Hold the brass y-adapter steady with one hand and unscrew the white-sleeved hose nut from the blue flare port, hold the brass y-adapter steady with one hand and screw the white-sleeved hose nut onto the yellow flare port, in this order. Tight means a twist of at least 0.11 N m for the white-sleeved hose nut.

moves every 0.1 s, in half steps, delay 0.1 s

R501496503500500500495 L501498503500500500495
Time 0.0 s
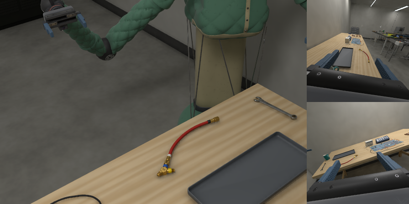C537 R418641547545507411411504455110e426729675 L625648512418507444445511583110e725730617

R510498494501496503500 L492500498503500499500
R519500478503490504490 L476504490506498496490
R535504455504480506500 L450512476514496494500
R551506431505472509495 L423520462521492488495
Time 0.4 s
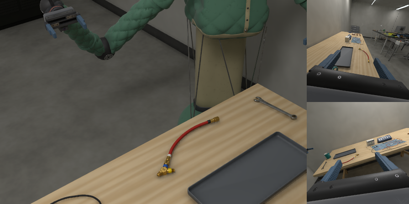C537 R420641544549509414413503451100e424728673 L622649511418511443444510582100e724729615

R563510417505466512500 L404522455525492485500
R567510412505466512494 L398524453525490485494e424486396
R570508412505466512500 L396524454524490487500
R571508414504466511495 L398524455524490487495
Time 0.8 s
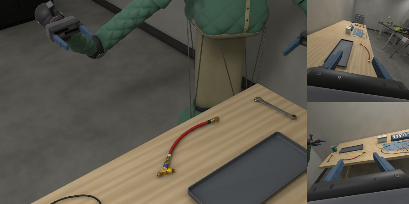C537 R432644526567516428427500432089e415718661 L602654501424528442440501580089e712726597

R572510415504466511500 L397522456522490486500
R570512416505468509495 L399524456521488488495
R568510420505468509500e472426411 L401524456521488488500
R564512429503470508500e466412428 L413522460519490489500
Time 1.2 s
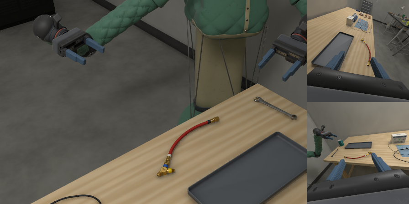C537 R444647510580523444443498418079e408705644 L582659493430542442435495576079e694722579

R559510438501474507495e467404435 L421518466516492490495
R553510446502476505500e483424430 L428518470515492492500
R548512452502476505500e513468413 L436516471512492493500
R550514453502474505495e548520392 L437518469512492493495
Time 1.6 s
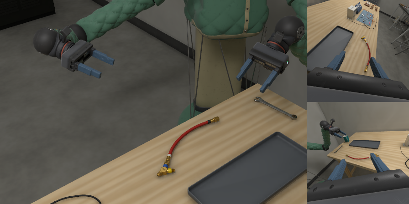C537 R457651494589529464464498407074e401687630 L563665484438555444429491570074e678717567

R560518449502470505500e576544370 L427520467515490492500
R570524447502464505495e584536363 L418524462517488488495
R571526454502462505500 L409526458518488486500
R564526469504464506494 L407528457520486487494
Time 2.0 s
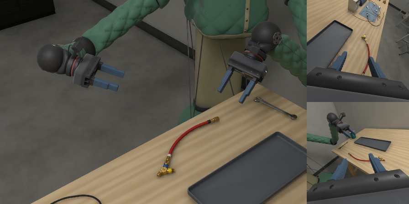C537 R467655484593532483483498402064e413692607 L549669478445564446424489564064e662712559

R553522483503476504500 L405530458520484487500e387456463
R536516495499490502495 L405532458519484485495e382454467
R520510501 L401536456521482484500e386438465
R507500503500502500495 L406538456521480484495e411406454
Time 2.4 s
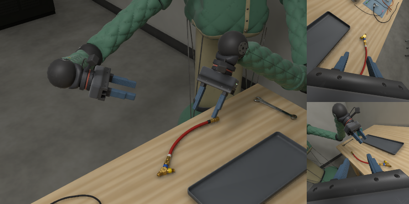C537 R478661479594534501501500400053e421693594 L526678467460578452416490553053e641703551

R504496502 L413544455522478482500e415390454
R504496502500500500495 L418552454524476478495e404376460
L431556460524476478500e402380472
R501496503500500500495 L450552467520476481495e401400488
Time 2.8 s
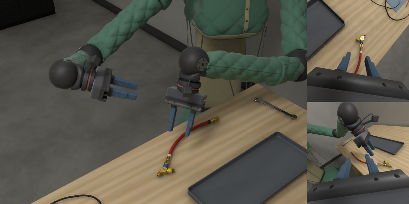C537 R478661478594534501501500400043e421693594 L509687459477589460408494539043e623682543

L471544477512484488500e418444500
L486532487504494495500
L498518495
hold
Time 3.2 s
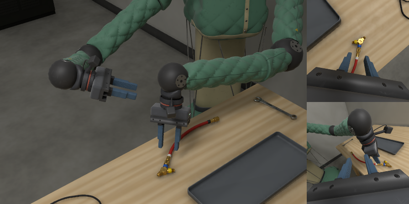C537 R478662478594534501501500400038e421693594 L501697453491594467404500528038e610669542

hold
R501496503
hold
hold
R503494504
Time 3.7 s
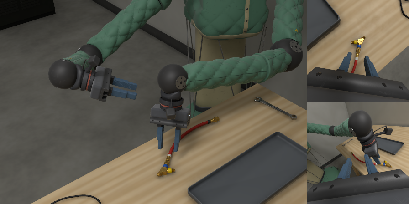C537 R478661479594534501501500400038e421693594 L500698453490594467404500528038e609670542

R505492504 L505494503
R505492504 L505492504
hold
hold
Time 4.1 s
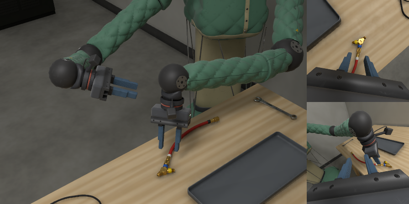C537 R479661479594534501501500400038e421693594 L501698453490594467404500528038e610670542

hold
L499508497500498500497
L496520494500498500496
L495532491
L496534489
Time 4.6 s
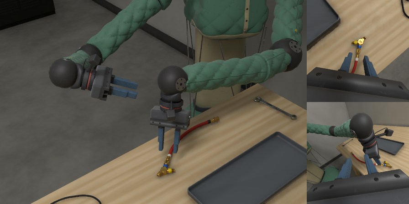C537 R479661479594534501501500400038e421693594 L500700452491594467404500528034e608670542

L498532490500500500500
L499526493500500500496
L500518496
L499508497
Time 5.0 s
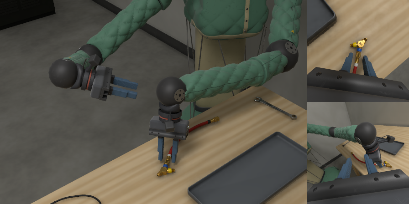C537 R479661479594534501501500400038e421693594 L499707450491594467404500527030e606671543

hold
hold
R504496502
L503496504500500500470
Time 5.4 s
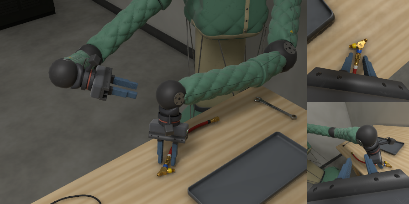C537 R479661479594534501501500400038e421693594 L499709449491594467404500527030e605672544

hold
hold
hold
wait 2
L504480506
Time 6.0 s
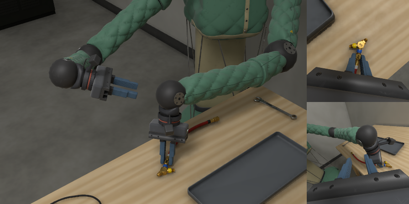C537 R479661479594534501501500400038e421693594 L499709449491594467404500527015e605672544

L504462511501500503500
L506446519507504508500
L507444528513510515500
L505452531522516524500
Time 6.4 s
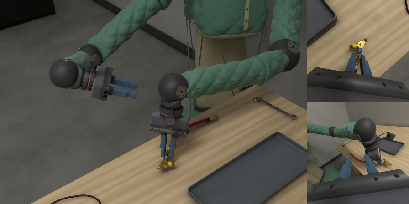C537 R479661479594534501501500400038e421693594 L500702452487595470404496529015e607670543

L500464531528520529500
L499468530531522533500
L499468533532522535500e488522510
R501496503 L501466534532520535500
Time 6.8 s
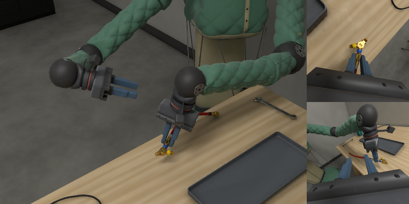C537 R479661479594534501501500400038e421693594 L500695457465594492413471539015e612673542

L502464537532522535500
L502462537530522535500
L505462536532522535500
L507462537533522534500
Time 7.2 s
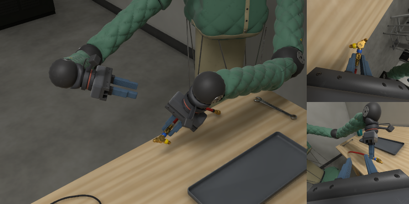C537 R479661479594534501501500400038e421693594 L500689464447583516427445541015e613679544

L507462537533522534500e487488500
L507462537532522535500e497478492
L510460534532522535500e500472491
L510460534533520534500e487476496
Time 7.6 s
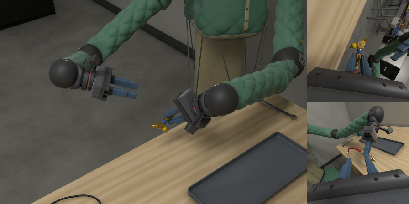C537 R479661479594534501501500400038e421693594 L501681471433558546452419534015e614680544

R504496502 L510460534533520534500e479480498
R510500498499490502500 L512462535532522535500e475478497
R521504494499480502500 L513464533530522535500e474474494
R530506488500468500500 L514464527531522533500e468468498
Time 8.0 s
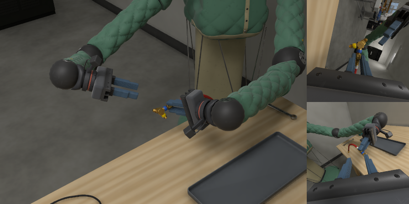C537 R479661479594534503503500400038e422693593 L503675477431533564474406521015e614679544

R536510486500460500500e558480422 L513468524528520529500e462470500
R530508488500464500500e545470431 L510472520522514524500e464476500
R518502495499478502500e526470455 L507480517514510516500e466478501
R508496502499490502500e517484475
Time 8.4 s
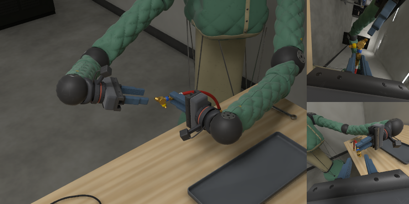C537 R485664475591534525527500404038e430689580 L505669481436505577496400503015e613678543

hold
R501496503 L503494504500500500500
hold
R502498501
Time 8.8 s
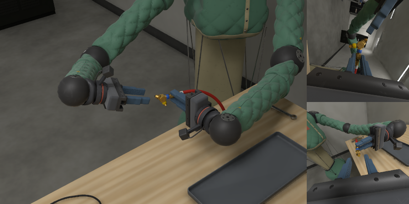C537 R486664475589535529531500405038e431687578 L505668482438501579499400500015e612677544

hold
L502496505
R501498503
R501498503
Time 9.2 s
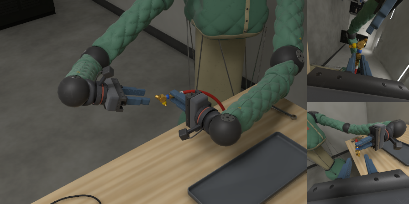C537 R486664475589535529531500405038e431687578 L505668482438501579499400500015e612677544

hold
hold
R516502508499498497497e503496495
R530508512500498496500e496494500
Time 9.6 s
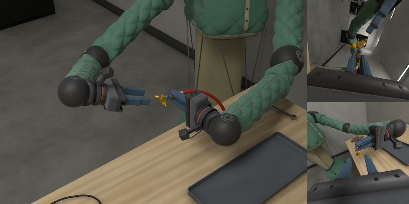C537 R486664475589534529531500405038e431687578 L505668482438501579499400500015e612677544

R540512517500498496497e501504503
R544514519499500497497
R545514517
R538510514
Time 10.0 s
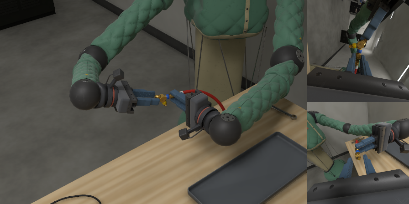C537 R493667477590532530533499405032e429688581 L505668482438501579499400500015e612677544

R526506510
R516500508
R508498506
R505496504500500500497
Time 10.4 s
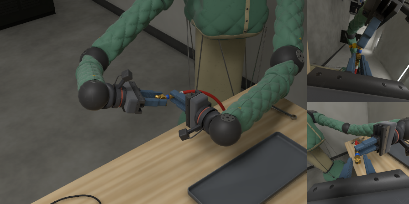C537 R499669479590532530532499405032e429690582 L505668482438501579499400500015e612677544

hold
R502496501500500500470
hold
hold
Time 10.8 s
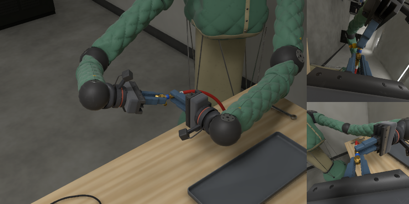C537 R499669479590532530532499405016e429690582 L505668482438501579499400500015e612677544

hold
hold
hold
L502496505500500500512
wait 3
L502496505492500498500
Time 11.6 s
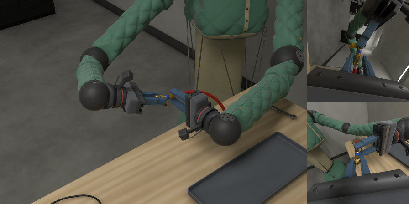C537 R499670479590532530532499405015e429690582 L505668482438501579499400500027e612677544

L502496505477500493500
L502496505456500485500
L502500505436500476500
L502500505425500472500
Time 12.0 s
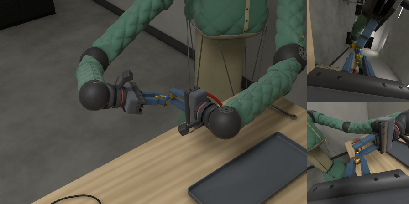C537 R499670479590532530532499405015e429690582 L505668483438511578496401511027e615674542

L500502504421500470500
L501504503419500470500
L503504499419500470500
L504502497418500471500
